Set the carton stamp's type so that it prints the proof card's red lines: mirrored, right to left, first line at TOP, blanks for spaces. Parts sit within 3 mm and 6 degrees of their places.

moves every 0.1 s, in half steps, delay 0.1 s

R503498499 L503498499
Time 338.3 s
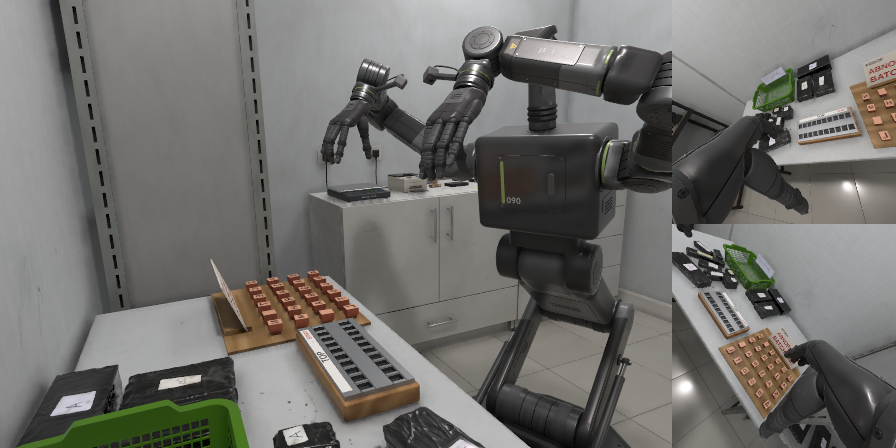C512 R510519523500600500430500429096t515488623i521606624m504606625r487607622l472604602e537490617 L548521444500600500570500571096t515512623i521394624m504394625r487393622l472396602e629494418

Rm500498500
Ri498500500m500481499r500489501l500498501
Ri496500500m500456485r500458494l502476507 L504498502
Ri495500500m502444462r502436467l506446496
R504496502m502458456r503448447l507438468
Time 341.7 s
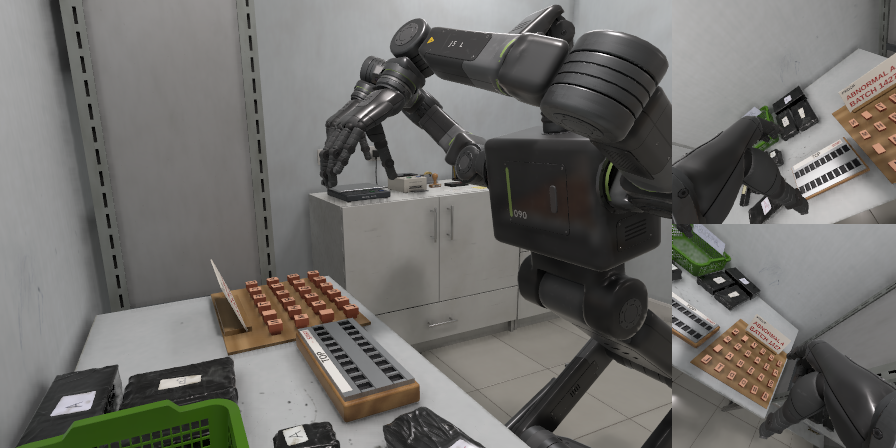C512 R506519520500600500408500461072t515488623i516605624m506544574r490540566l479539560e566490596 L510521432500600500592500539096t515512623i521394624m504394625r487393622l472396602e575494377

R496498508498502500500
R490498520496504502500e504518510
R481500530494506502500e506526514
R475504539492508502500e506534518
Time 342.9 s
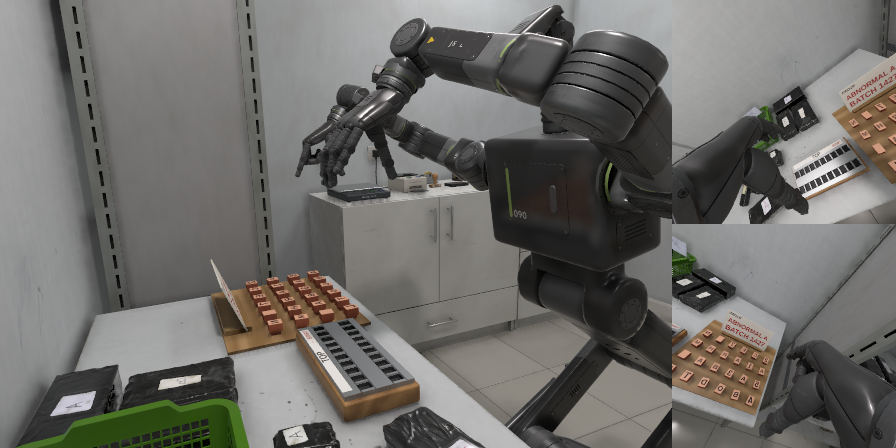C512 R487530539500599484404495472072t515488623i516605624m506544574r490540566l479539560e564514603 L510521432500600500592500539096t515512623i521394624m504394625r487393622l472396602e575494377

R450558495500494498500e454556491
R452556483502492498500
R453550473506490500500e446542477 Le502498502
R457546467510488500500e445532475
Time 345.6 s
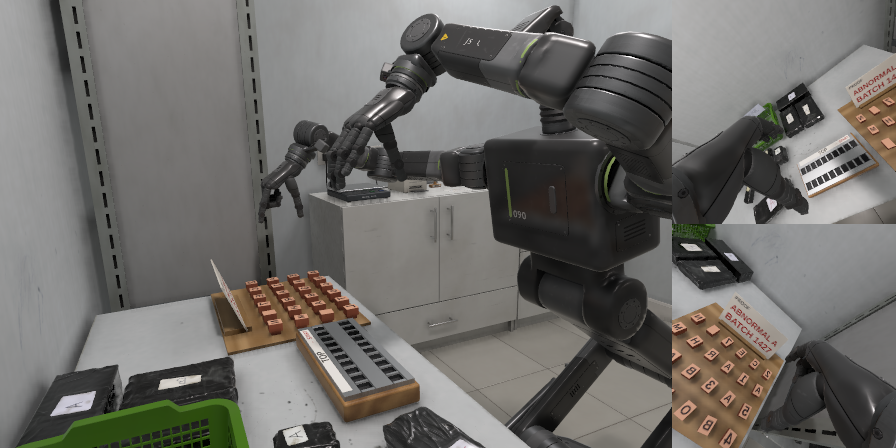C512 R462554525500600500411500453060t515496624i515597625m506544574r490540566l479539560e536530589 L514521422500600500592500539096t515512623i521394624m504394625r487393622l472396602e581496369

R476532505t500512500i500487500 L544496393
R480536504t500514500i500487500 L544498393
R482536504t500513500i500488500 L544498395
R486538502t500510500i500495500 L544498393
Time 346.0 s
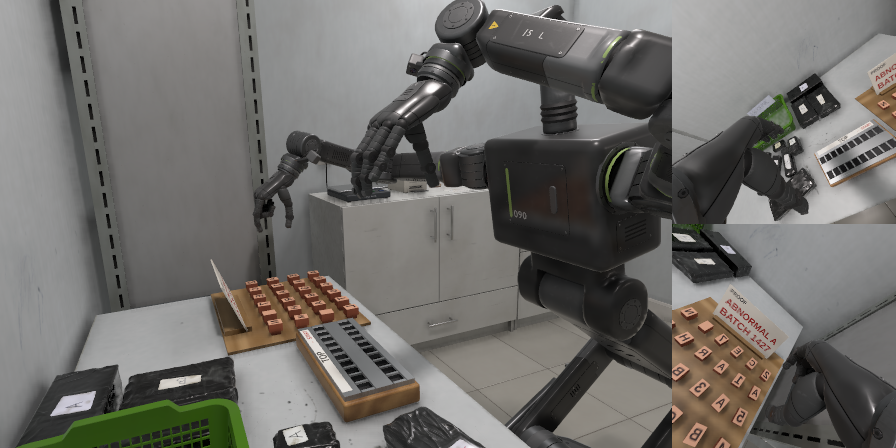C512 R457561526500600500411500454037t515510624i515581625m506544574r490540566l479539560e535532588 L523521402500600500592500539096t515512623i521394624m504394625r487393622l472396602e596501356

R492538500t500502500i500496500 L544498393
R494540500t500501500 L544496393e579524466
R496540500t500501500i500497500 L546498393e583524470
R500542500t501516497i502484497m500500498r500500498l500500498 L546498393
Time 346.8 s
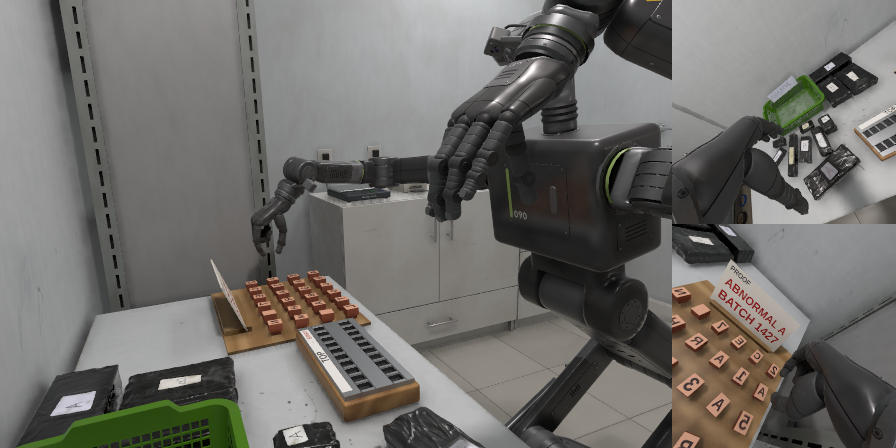C512 R454578526500600500411500454014t516526623i516567624m507543573r490540565l479539559e536536588 L540521360500600500592500539096t515512623i521394624m504394625r487393622l472396602e626513344

R502540500m500500501 L542498401
R502534500 L527498437
R502526500 L513498472
R500514500
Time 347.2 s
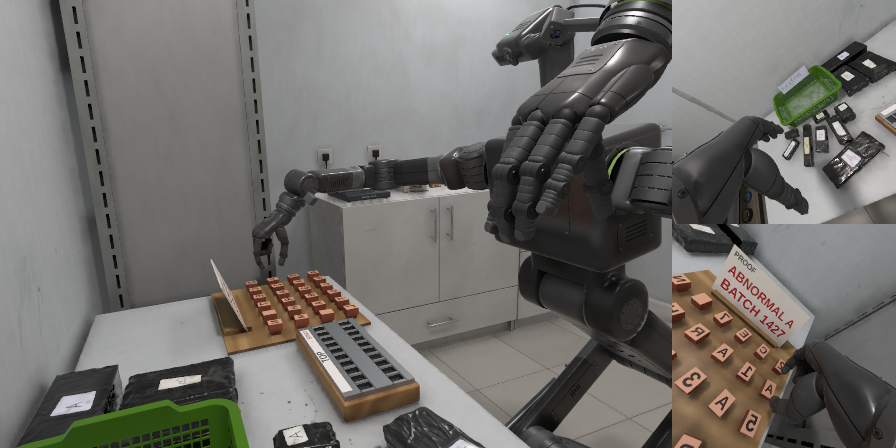C512 R455586526500600500411500454023t515520624i515573625m506543574r490540566l478539559e536538588 L548521342500600500592500539096t515512623i521394624m504394625r487393622l472396602e634516343

R500508502
hold
R502502500
R502500500
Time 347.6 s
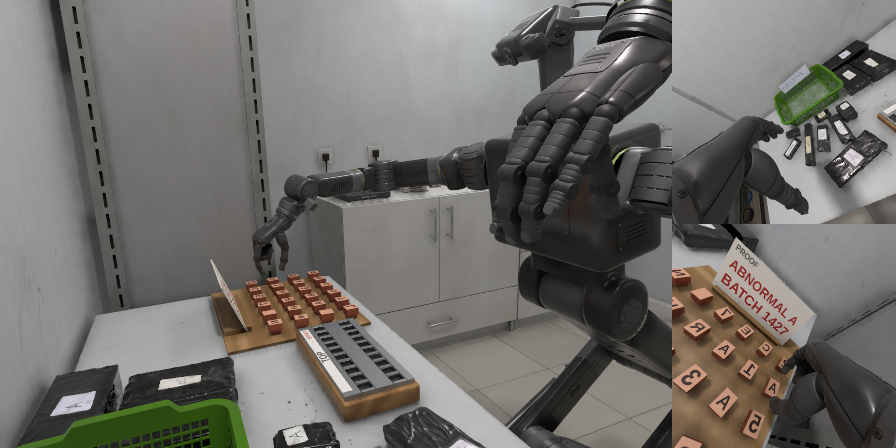C512 R454589526500600500411500454024t515520624i515573625m506543574r490540566l478539559e536539588 L548521341500600500592500539096t515512623i521394624m504394625r487393622l472396602e635517343

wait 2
R502498500
hold
R502498502 L504496502e504492502
hold
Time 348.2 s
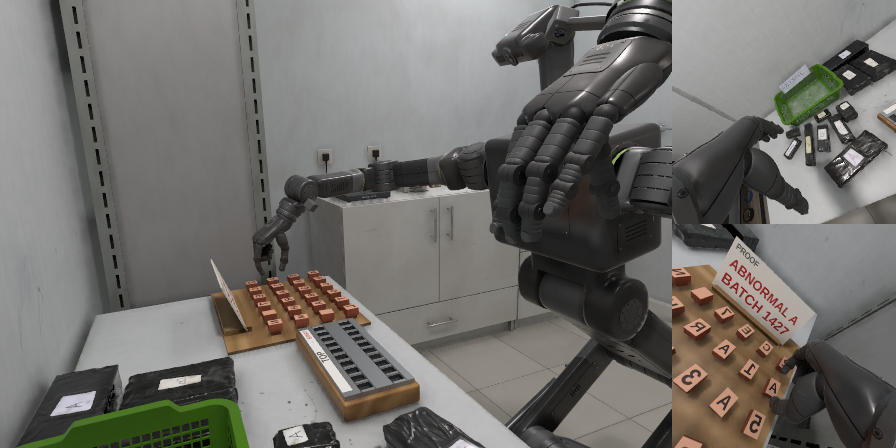C512 R454589526500600500411500454024t515520624i515573625m506543574r490540566l478539559e536539588 L548521341500600500592500539096t515512623i521394624m504394625r487393622l472396602e635516343

hold
hold
R500500500
R500498500
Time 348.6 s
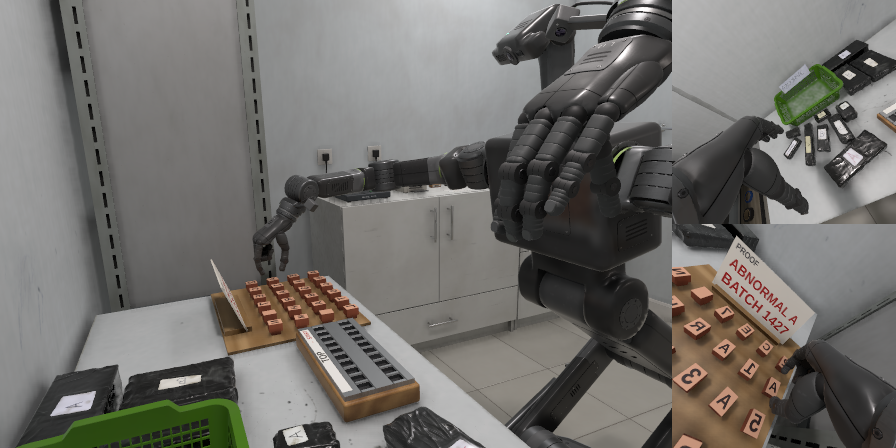C512 R454589526500600500411500454024t515520624i515573625m506543574r490540566l478539559e536538588 L548520341500600500592500539096t515512623i521394624m504394625r487393622l472396602e635516343

R502502500t501503500i500498500
R502520502500502500500i500497500
R502540502t501508499i501493499m500500498r500500498l501500498
R500540500t500503500i500496500m500500501r500500501l501500500
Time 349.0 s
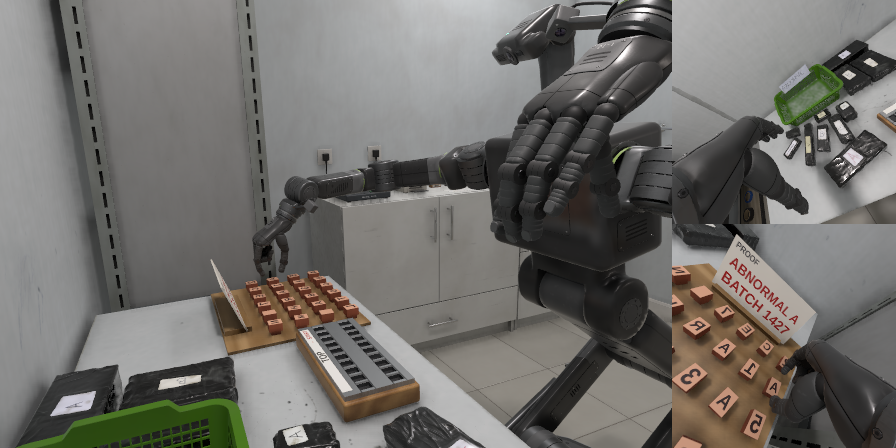C512 R454591526500600500411500454021t515522624i515572625m506543574r490540566l478539559e536539588 L548520341500600500592500539096t515512623i521394624m504394625r487393622l472396602e635516343

R500528500t500503500i500496500m500500501r500500501
R500512500t499502501i499498501r500500501
R502500500i499496500
R504470500t500504500i500496500
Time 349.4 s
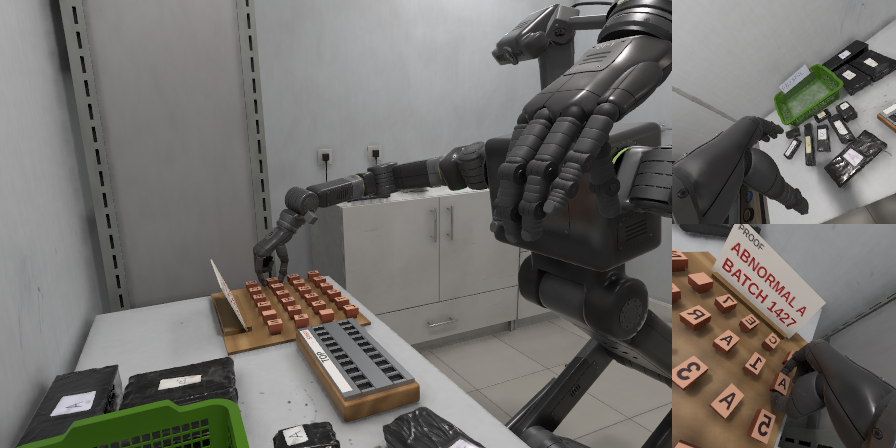C512 R454597526500600500411500454015t515526624i515568625m506543574r490540566l479539559e536541587 L548521341500600500592500539096t515512623i521394624m504394625r487393622l472396602e635516343

R504440496i501496499m500500499
R510418478t501509498i501492498m500500497r500500497l500500498
R519420458500502500500t501513496i502487496e486478492
R530442431500504500500m500500497r500500497l500500497
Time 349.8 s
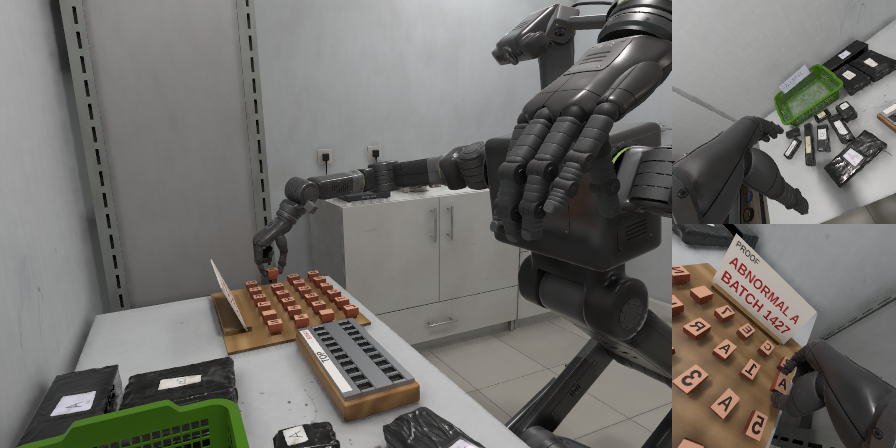C512 R455588525500600500411500454013t515527625i515566626m506543573r490540566l479539559e536539588 L548520342500600500592500539096t515512623i521394624m504394625r487393622l472396602e635516343

R538468413t501513496i502486496m500500497r500500497
R544488399500504500500m500500497r500500497l501501498
R544494399m500500497r500500497l501501498
R544496399500504500500m500500497r500500497l500501498
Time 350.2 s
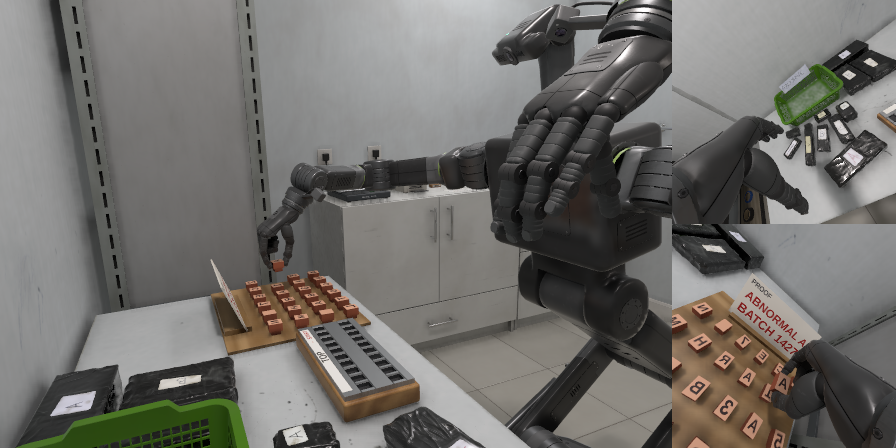C512 R462580509500600500410500457012t515528624i516565625m507543569r490540562l479540556e531538583 L548521341500600500592500539096t515512623i521394624m504394625r487393622l472396602e635516343

R542498401
R542498399500504500500m500500497r500501497l500500498
R544498399e456512431
R544498399500504500500m500500497l500501498e458508427
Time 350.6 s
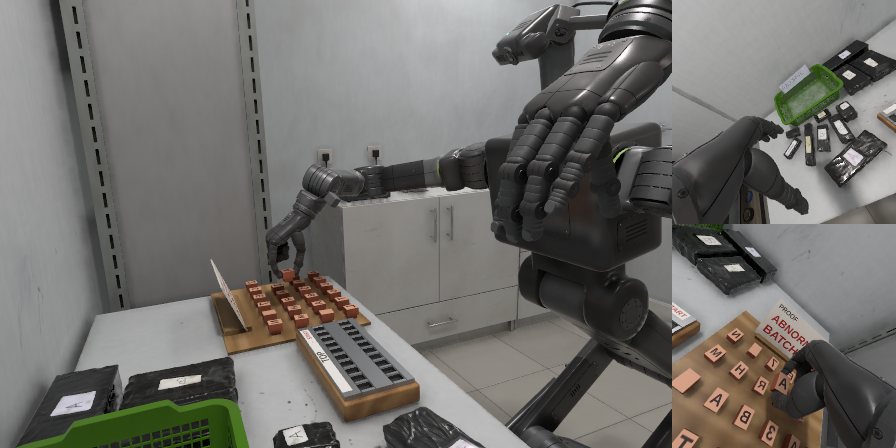C512 R470580489500600500409500459012t515528624i515565625m507543566r490540559l479541554e523542572 L548520341500600500592500539096t515512623i521394624m504394625r487393622l472396602e635516343

R544498401500504500500
R544498401m500501498r499501499
R544498401500504500500
R542498401
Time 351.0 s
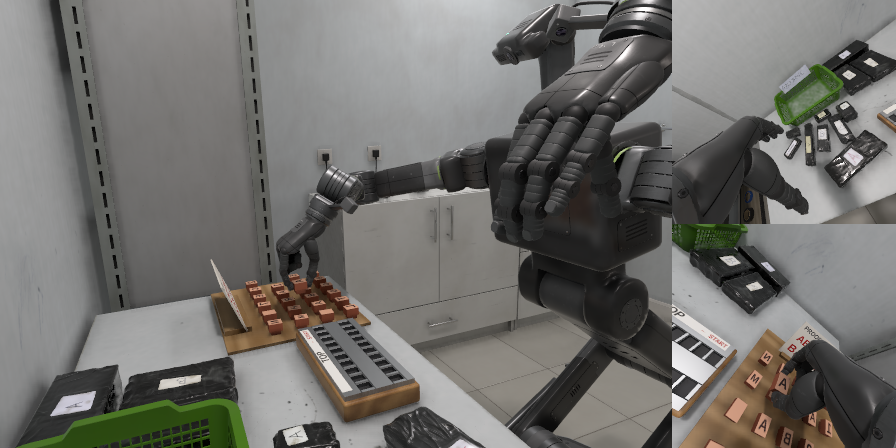C512 R479580469500600500408500461012t515528624i515565625m507544563r490541557l478542552e515544557 L548520341500600500592500539096t515512623i521394624m504394625r487393622l472396602e635516343

R540498403500504500500m500501500r500502499l500500499e476504405
R534498421e482500420
R527498443e489500440
R515500470498502500500
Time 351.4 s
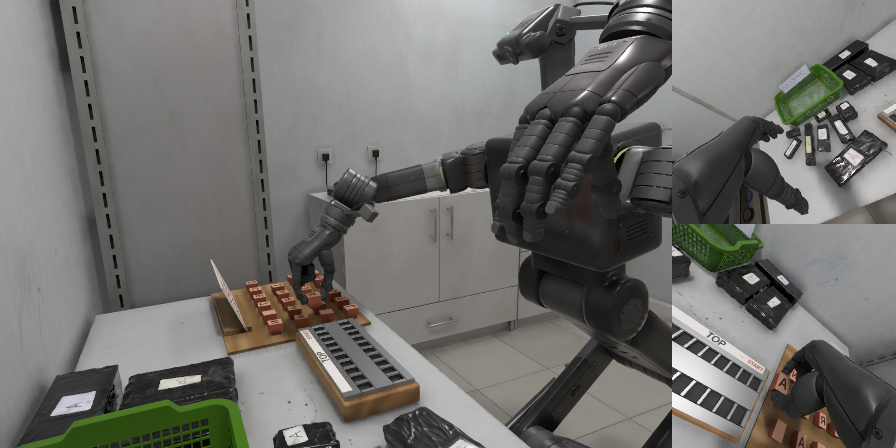C512 R487580451500600501407500463013t515528624i515565625m507545563r490543556l478542551e510545539 L548521341500600500592500539096t515512623i521394624m504394625r487393622l472396602e635516343

R506500490
R502502502
R502502502
hold
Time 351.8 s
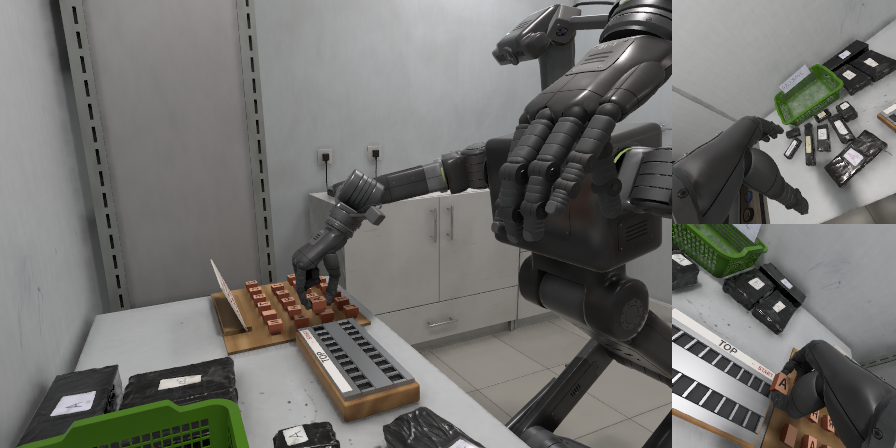C512 R489581447500600500407500464013t515528624i515565625m507545563r490543556l478542551e510545535 L548520341500600500592500539096t515512623i521394624m504394625r487393622l472396602e635516343

R500500502
R500500504
R500502504
hold
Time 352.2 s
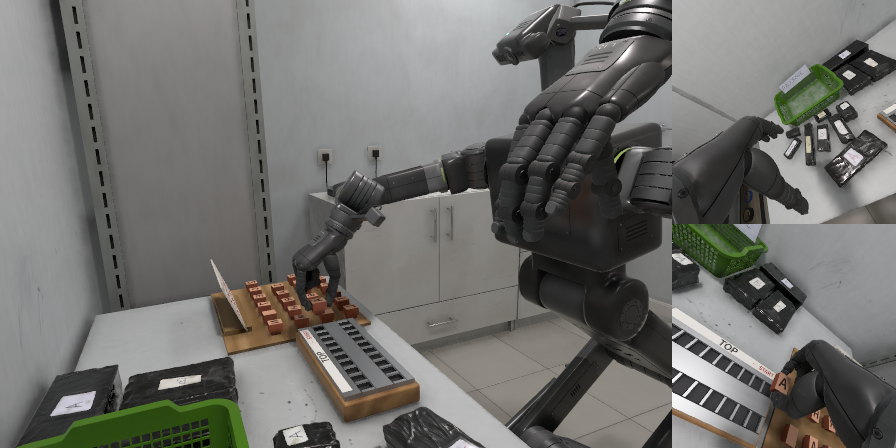C512 R489581447500600500407500464013t515528624i515565625m507545563r490543556l478542551e510546535 L548521341500600500592500539096t515512623i521394624m504394625r487393622l472396602e635516343

hold
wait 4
R500496504
hold
hold
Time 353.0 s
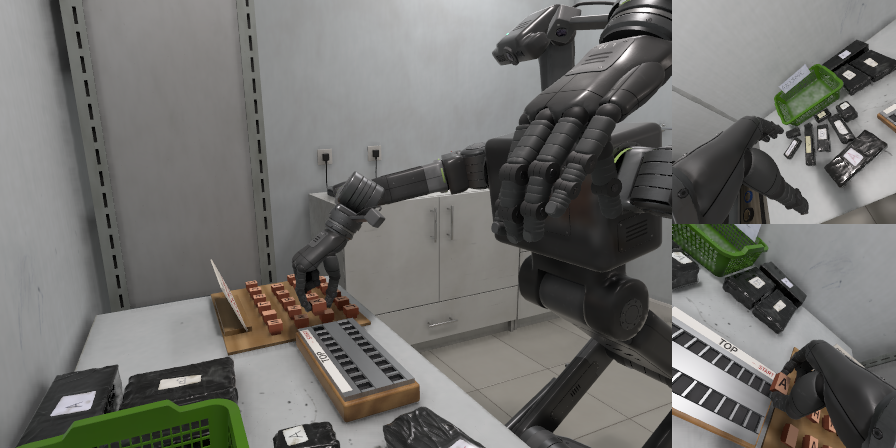C512 R488582447500600500407500464013t515528624i515565625m507545563r490543556l478542551e510546535 L548521341500600500592500539096t515512623i521394624m504394625r487393622l472396602e635516343

hold
R500514504
R500530504
R500538504
R500532502t501510498i501490498
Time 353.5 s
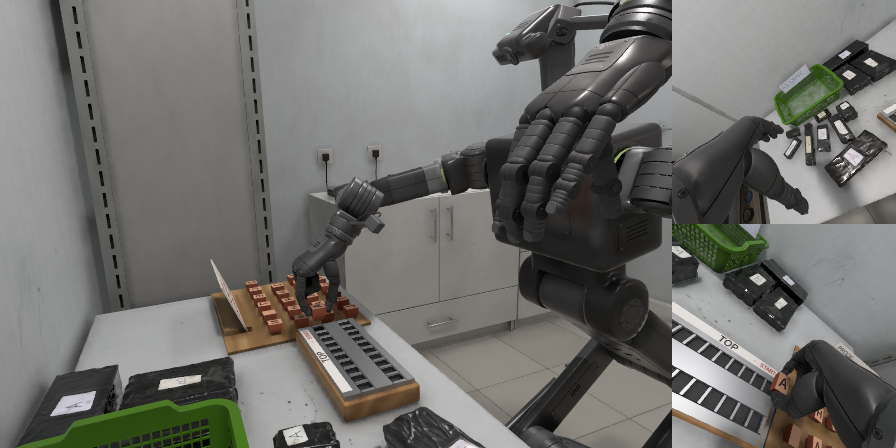C512 R488585447500600500407500464013t515528624i515565625m507545563r490543556l478542551e511547535 L548521341500600500592500539096t515512623i521394624m504394625r487393622l472396602e635516343

R500524502t500503499i500497499
R502520502t500499500i500501500
R502512502t500499500
R502506502t500498500i500502500
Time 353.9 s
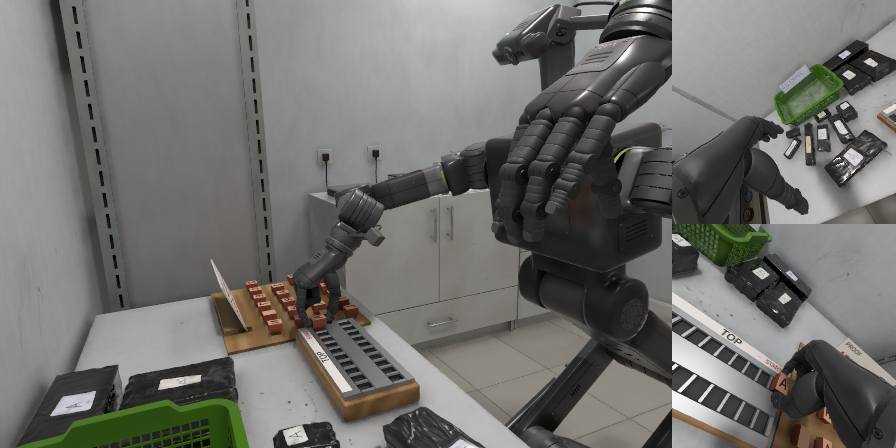C512 R488591447500600500407500464015t515526624i515567625m507545563r490543556l478542551e511550536 L548521341500600500592500539096t515512623i521394624m504394625r487393622l472396602e635516343

Rt500498500i500502500
R500494504t500495500i500506500m500499502r500499501l500499501
R500476504i500507500m500499505r500499502
R500458508m500498507r500498506l501498505
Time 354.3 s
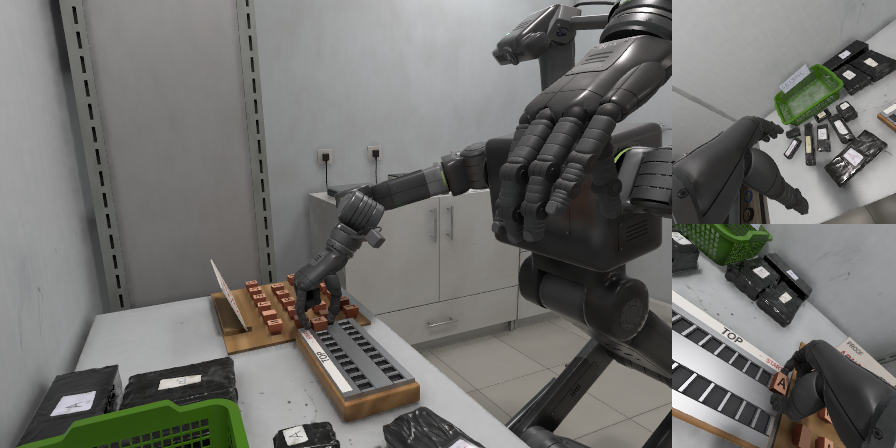C512 R488590447500600500407500464020t515523624i515571625m507545564r490543556l478541551e511551536 L548521341500600500592500539096t515512623i521394624m504394625r487393622l472396602e635516343

R497458528i500502500m500499507r500499504l501499504e498474522
R495470556m500500506r500498507l501498504
R490484586500498500500i500499500r500499505l501499503
R490496608m500500503
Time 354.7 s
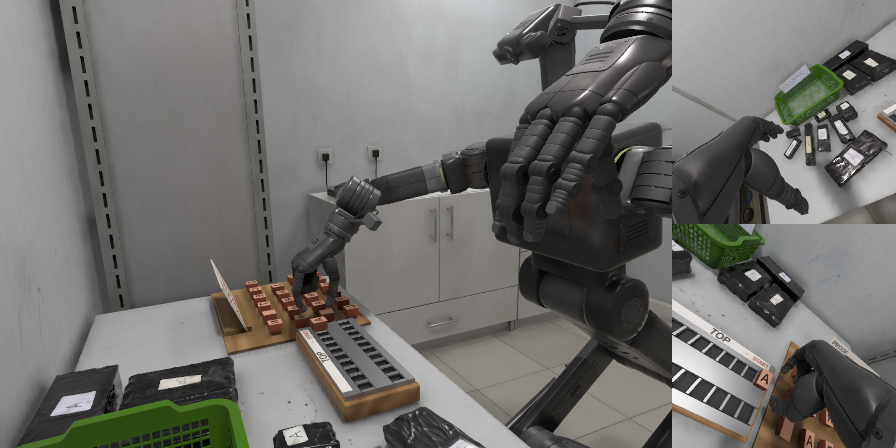C512 R487584454500600500407500464023t515521624i515574625m507543572r490540563l479539556e511547540 L548521341500600500592500539096t515512623i521394624m504394625r487393622l472396602e635516343

R487500620500498500500r500500502l500500502
R487500622500496500500e545482615
R487500620l500500501e552476611
R487504616500496500500l500500501
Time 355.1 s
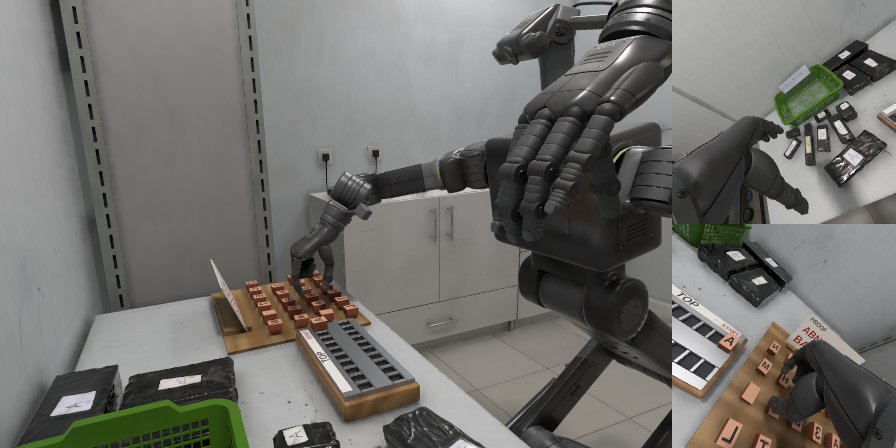C512 R484584477500600500407500462023t515521624i515573625m507543574r490540566l478539558e518545562 L548521341500600500592500539096t515512623i521394624m504394625r487393622l472396602e635516343

R490522598
R492536572
R495532540
R498514516
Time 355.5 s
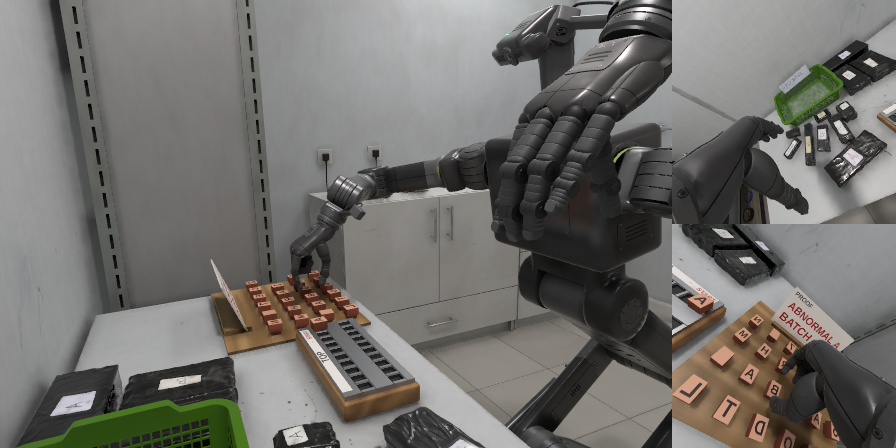C512 R482589494500600500408500461023t515521624i515573625m507543574r490540566l478539559e528542579 L548520341500600500592500539096t515512623i521394624m504394625r487393622l472396602e635516343

hold
hold
hold
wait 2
R502518500t500501500i500499500
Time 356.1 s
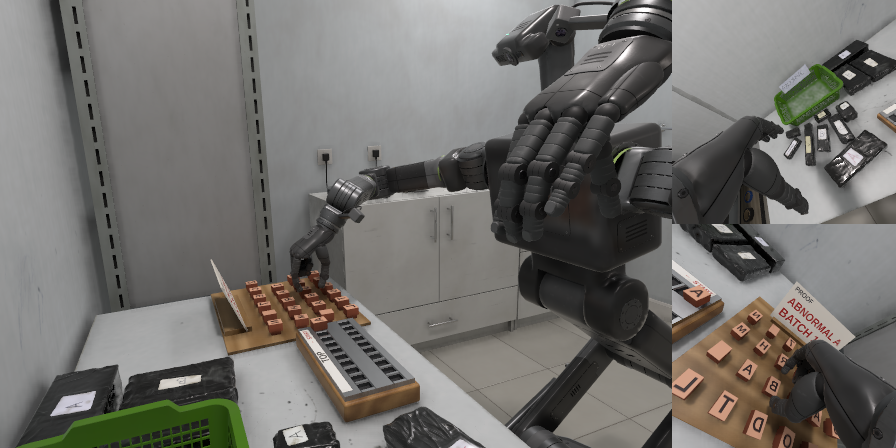C512 R482590495500600500408500461023t515521624i515573625m507543574r490540566l478539559e529542580 L548521341500600500592500539096t515512623i521394624m504394625r487393622l472396602e635516343

R502536500500498500500t501505499i501495499m500500499r500500499l501501499
R502540500t500502500i500498500m500501500r499500500l501501500
R502526500t500506500i500494500r500500501
R502514500t500502501i499497501r500500501l500500501
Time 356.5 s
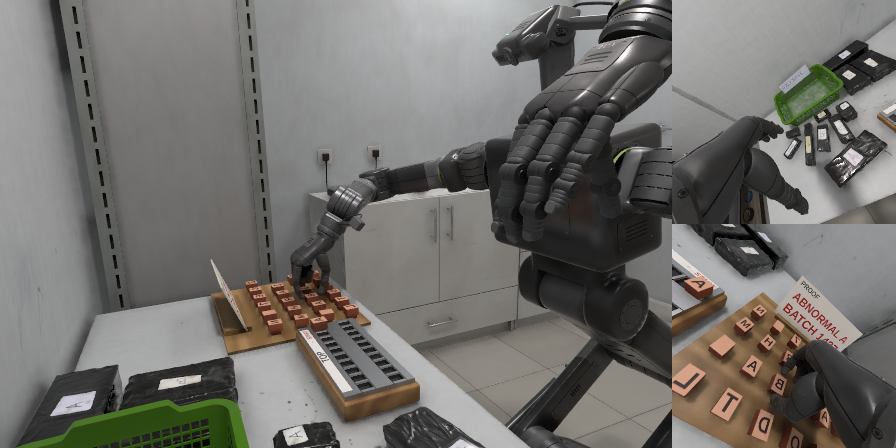C512 R482595495500600500408500460018t515524624i516570625m507543574r490540566l479539559e530544580 L548521341500600500592500539096t515512623i521394624m504394625r487393622l472396602e635516343

R502500500t500503500i500496500
R500470500t500503500i500495500
R502440496t500504500
R504420480t500502499i500497499
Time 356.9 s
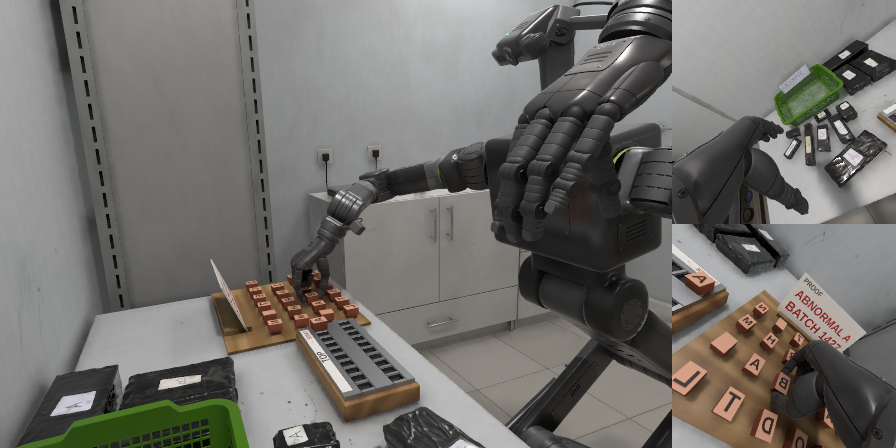C512 R482595494500600500408500460015t515526624i515567626m507544574r490540566l479539560e529545580 L548521341500600500592500539096t515512623i521394624m504394625r487393622l472396602e635516343

R509418456500502500500t501507498i501493498m500500498r500500498l500500499e465480463
R512442426t501512497i502488497m500500497r500500497l501500497
R514468404t501513497i502488497
R518488394500502500500m500500497r500500497l501501497
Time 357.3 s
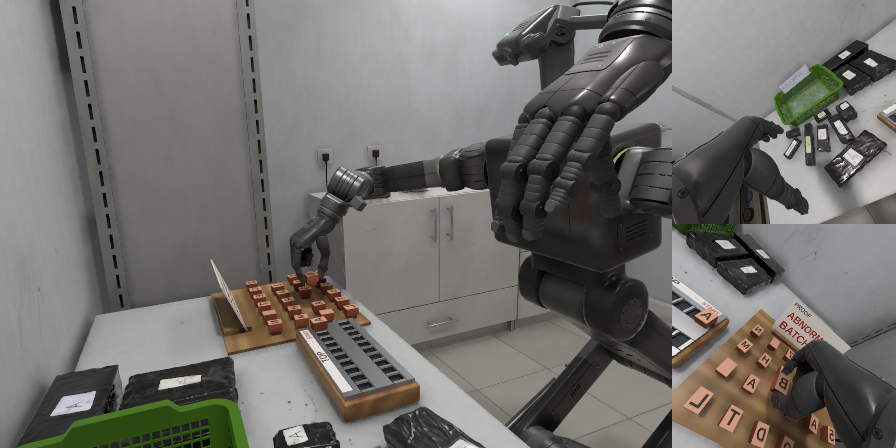C512 R483581487500600500408500461013t515527624i515565625m507544573r490540565l479539558e524541574 L548520341500600500592500539096t515512623i521394624m504394625r487393622l472396602e635516343

R518494394t501513497i501488496m500500497r500500497l501500498
R518498394500502500500m500500497l500500498e458508393
R518498392500502500500m500500497r500500497l500500498e464504389
R518496392e470502389
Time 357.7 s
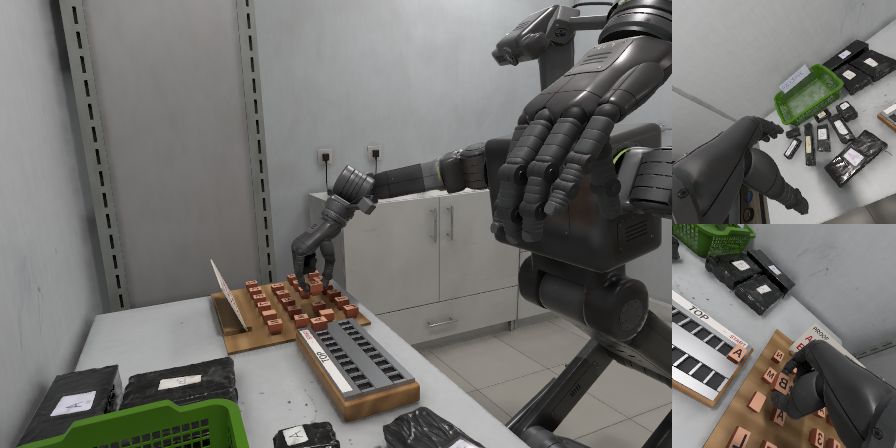C512 R486580465500600500408500462013t515527624i515565625m507544569r490540562l479540555e514544554 L548521341500600500592500539096t515512623i521394624m504394625r487393622l472396602e635516343

R516500396500502502500i502488497m500500497r500501497l500501498e478506393 L502498502
R514502414e488504412
R511504438m500500497r500501498l500501498
R507504468498502500500
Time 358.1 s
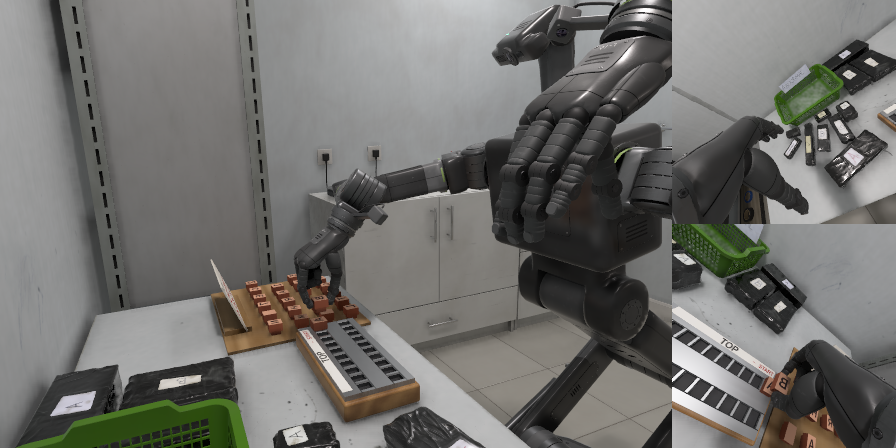C512 R490581445500600501407500463012t515528624i515565625m507544566r490541558l479540553e510545533 L548521341500600500592500539096t515512623i521394624m504394625r487393622l472396602e635516343

Rm500501498r500501498
hold
hold
Rr499501499l500501499
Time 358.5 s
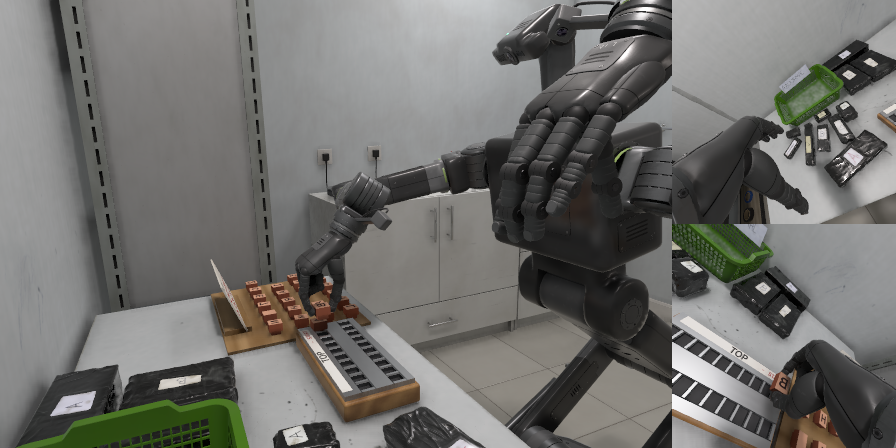C512 R491581441500600500407500464013t515528624i515566625m507545563r490542557l478541552e510546529 L548520341500600500592500539096t515512623i521394624m504394625r487393622l472396602e635516343

hold
hold
R502514504500498500500
R502530504500496500500
R502538506
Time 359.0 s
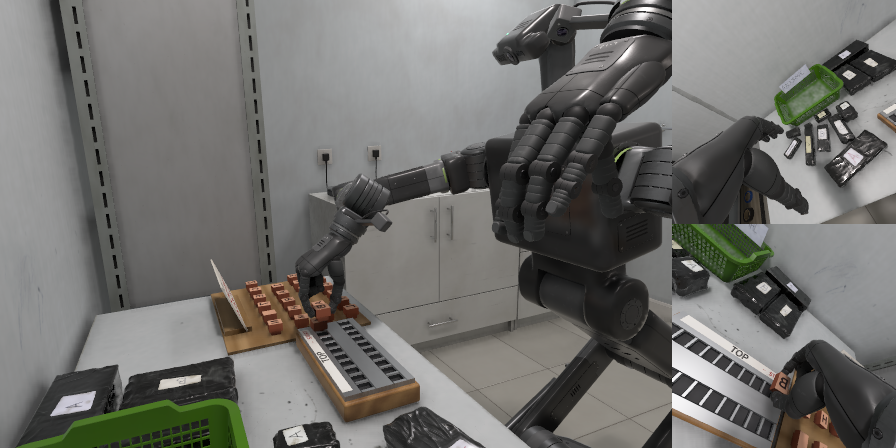C512 R491583441500600500407500463013t515528624i515566625m507545563r490542556l478542551e510546529 L548521341500600500592500539096t515512623i521394624m504394625r487393622l472396602e635516343

R500532506t500509498i501490498r500501500
R500526504t500503499i500497499r500501500
R500520504t500499500i500501500r500499500
R500512502t500499500i500501500r500499500
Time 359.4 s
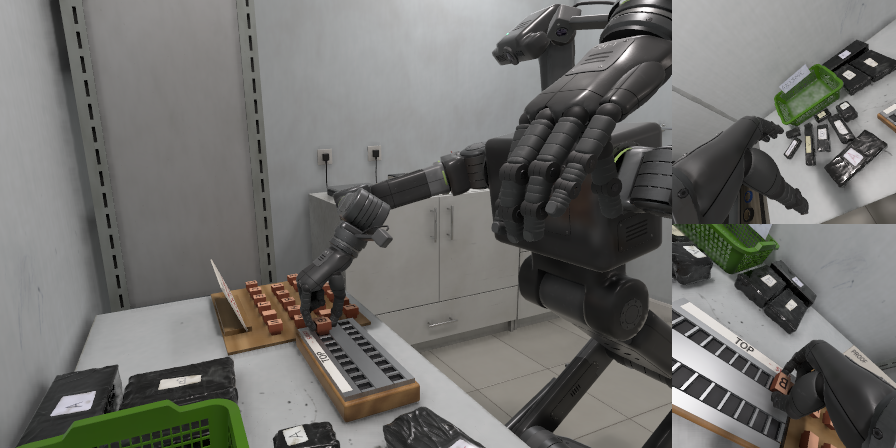C512 R491590441500600500407500462014t515527624i515566625m507545563r490543556l478542551e511550530 L548521341500600500592500539096t515512623i521394624m504394625r487393622l472396602e635516343

Rt500498500i500502500
Rt500498500i500502500
R502494502t500495500i500506500m500499502r500500501l500499501
R500476504i500507500m500499505r500498503
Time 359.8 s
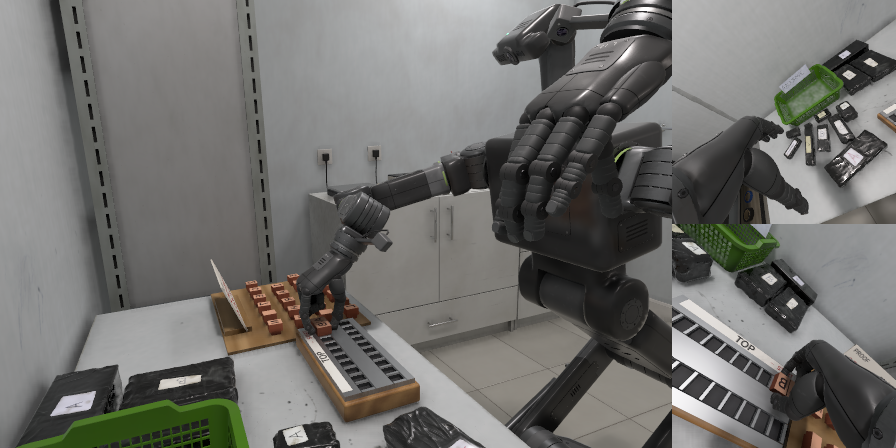C512 R490591441500600500407500462017t515525624i515568625m507545563r490542556l478542551e511551530 L548520341500600500592500539096t515512623i521394624m504394625r487393622l472396602e635516343

R496460506m500498507r500499506l501498505
R482456516500502500500i500501500m499499507r500499504l501499504
R465468529500504500500m499500506r500500503l501499506e496476522
R443484547500506500500r500500502
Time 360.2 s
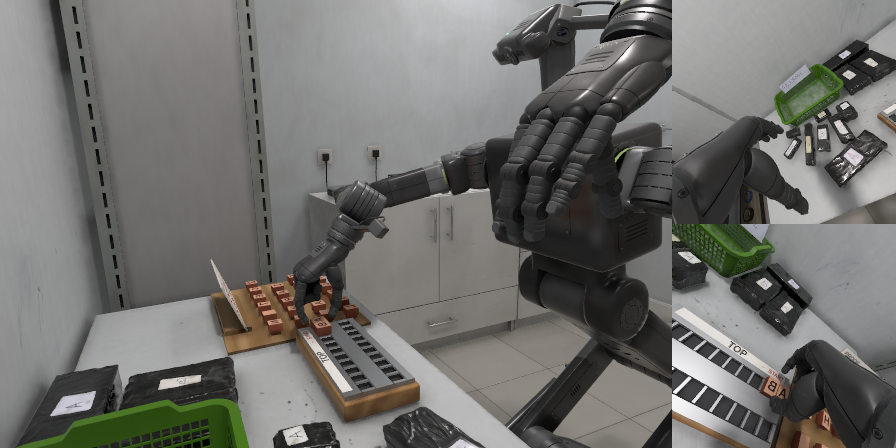C512 R488585443500600500407500463023t515521624i515574625m506543571r490540561l478540555e510548531 L548521341500600500592500539096t515512623i521394624m504394625r487393622l472396602e635516343

R429496556500506500500r500500502l500499504
R421502562500508500500m500500501r500500502l500500502
R421506562500508500500r500500502l500500501
R435522553500506500500r500500502
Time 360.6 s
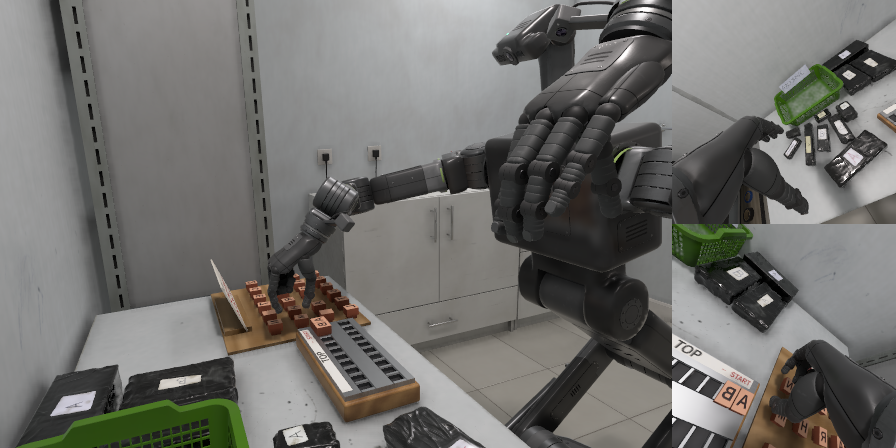C512 R474584453500600501405500467023t515521624i515574625m506543574r490540564l478539559e511546539 L548520341500600500592500539096t515512623i521394624m504394625r487393622l472396602e635516343

R453536539500506500500r500500502
R476532521
hold
hold
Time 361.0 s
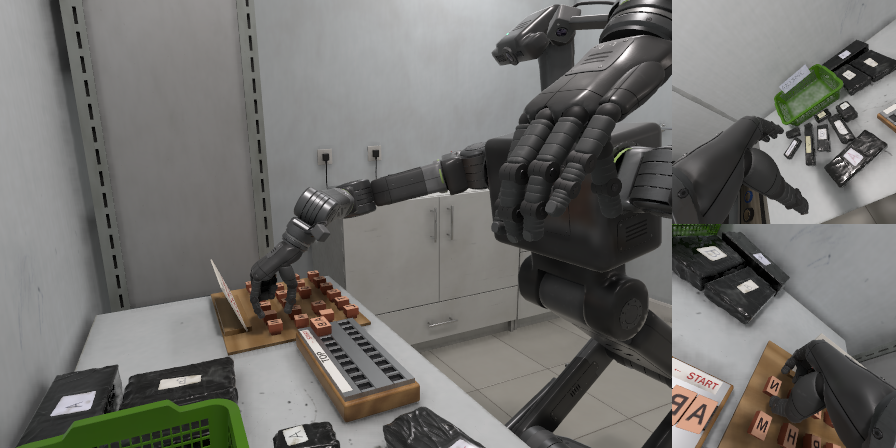C512 R465590460501600501404501470023t515521624i515574625m506543574r490540566l478539559e512548543 L548521341500600500592500539096t515512623i521394624m504394625r487393622l472396602e635516343

R502498502
hold
hold
R500518502t500501500i500498500
R500536502t501506499i501493499m500500499r500500499l501500499e504510502
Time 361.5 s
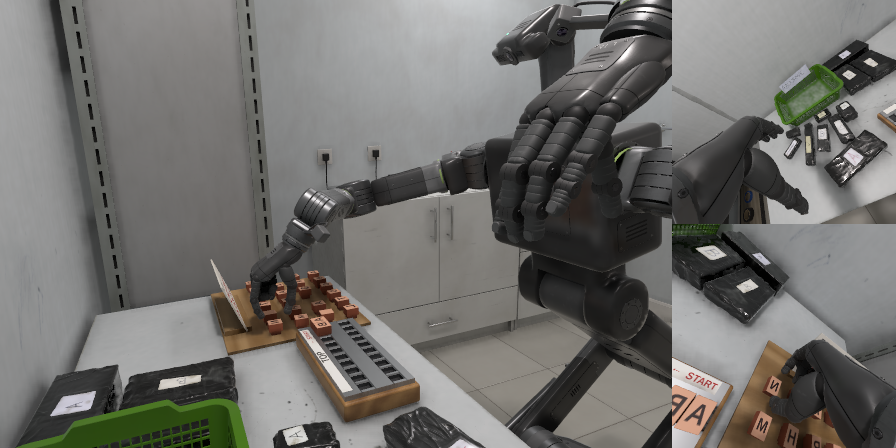C512 R465590460500600501404500471023t515521624i515574625m506543574r490540566l478539559e512548543 L548520341500600500592500539096t515512623i521394624m504394625r487393622l472396602e635516343

R500540502t500504500i500495500m500500501r500500501l501500500
R500524502498498502500t500504500i500495500
R502512502i500497501r500500501
R502500502t500503500i500495500
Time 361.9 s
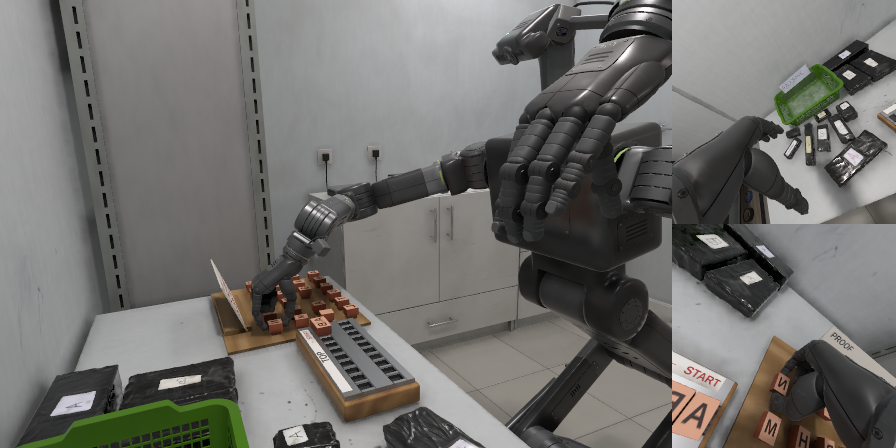C512 R465597460500600500405500470016t515525624i515568625m506543574r490540566l479539559e513550543 L548521341500600500592500539096t515512623i521394624m504394625r487393622l472396602e635516343

R502470500t500503500i500495500
R506440498t500499500i500498499
R520418484t500504499i500494498m500500499r500500499
R539420469500498500500t500509498i501489497m500500497r500500497l500500498
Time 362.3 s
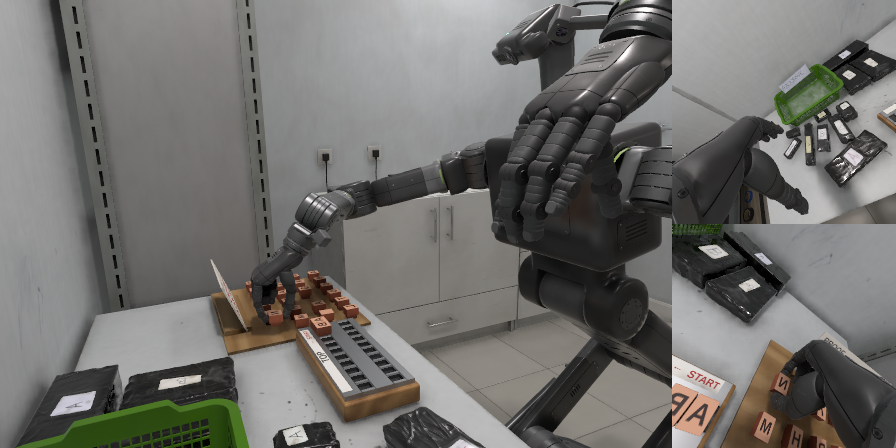C512 R466590459500600500405499470015t515525624i515566626m506543575r490540566l479539559e512549544 L548521341500600500592500539096t515512623i521394624m504394625r487393622l472396602e635516343

R563440445500496500500t501514497i502487497e487476458
R580468430500494498500m500500497r500500497l500500497e487486444
R590488420502492498500t502514497m500500497r500500497e492496432
R588496422500492500500m500500497r500500497l501501498e496504428
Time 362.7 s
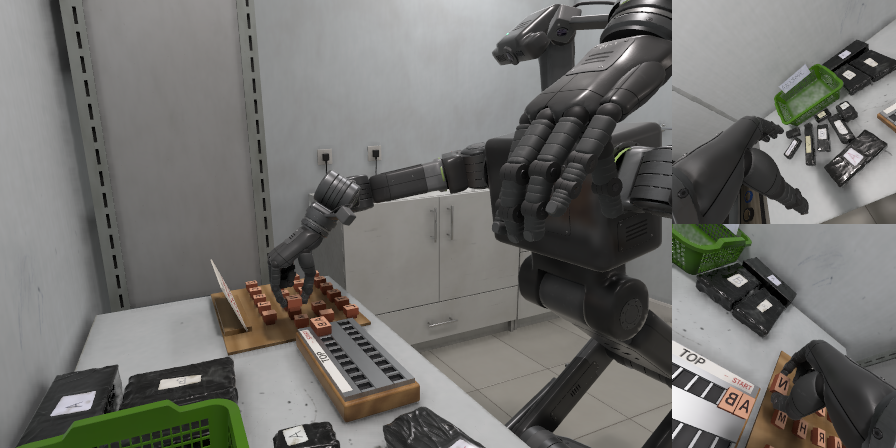C512 R479580448500600500406500467013t515526624i516564626m506543571r490540563l479539557e510544537 L548521341500600500592500539096t515512623i521394624m504394625r487393622l472396602e635516343

R575500436500494500500i501488496m500500497r500500497l501501498e499506438
R557506453e501508452
R531504477500498500500m500500497r500500497l500500498
R512504492
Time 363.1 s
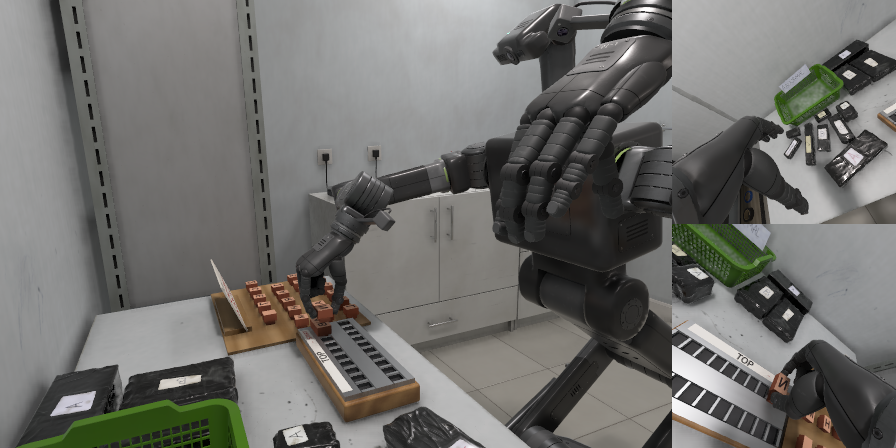C512 R492581436500600500407500464013t515526624i515564625m506543568r490540560l479540554e510545525 L548521341500600500592500539096t515512623i521394624m504394625r487393622l472396602e635516343

Rt501513497m500500497r500501497l500500498
hold
Rm500501498l500501498
hold
Rm500501498r499501499
R500506502
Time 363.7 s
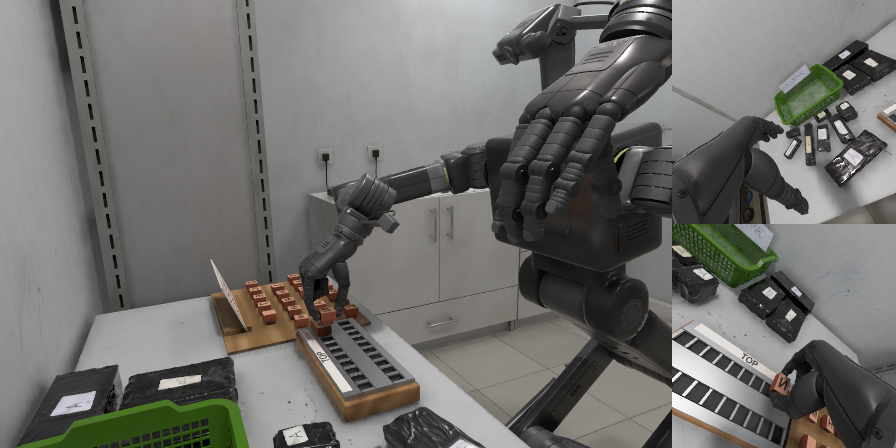C512 R493582435500600500407500463013t515526624i515564625m506544564r490541557l479541551e510545523 L548521341500600500592500539096t515512623i521394624m504394625r487393622l472396602e635516343

R498522504500498500500
R498534504r500502499l500501500
R500534504
R500528504t500507499i501494499r500501500
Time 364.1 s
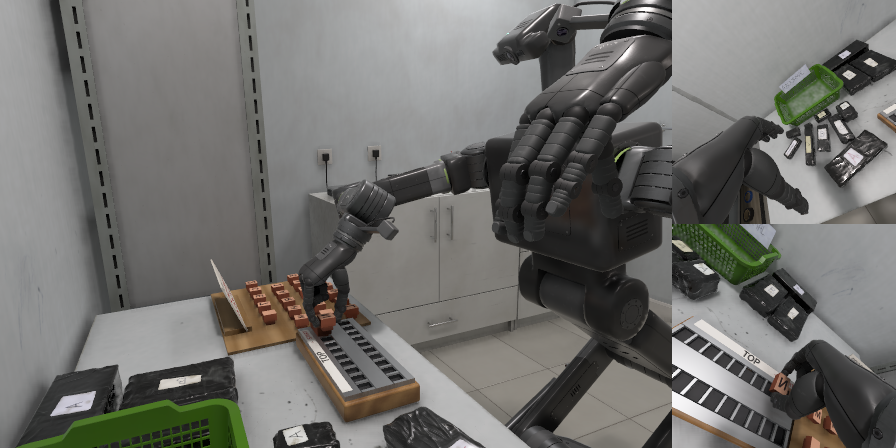C512 R492585436500600500407500462013t515526624i515564625m506545562r490542556l478541551e510547524 L548521341500600500592500539096t515512623i521394624m504394625r487393622l472396602e635516343

R500522504t500499500i500499500r500499500l500499500
R500516504i500501500
R502508502t500498500i500501500r500499500
Rt500498500i500502500
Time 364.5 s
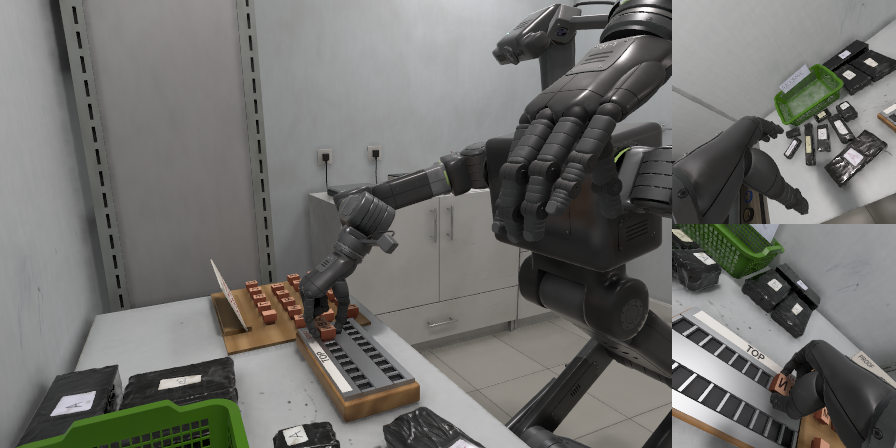C512 R492590436500600500407500462016t515525625i515565626m506545562r490542556l478541551e511550525 L548521341500600500592500539096t515512623i521394624m504394625r487393622l472396602e635516343

R502498502t500498500i500503500
R500486504t500495500i500508500m500499504r500499502l501499503
R500468504t500497500i500509500m500498507r500499506
R500456516i500506500m500499509l501498504
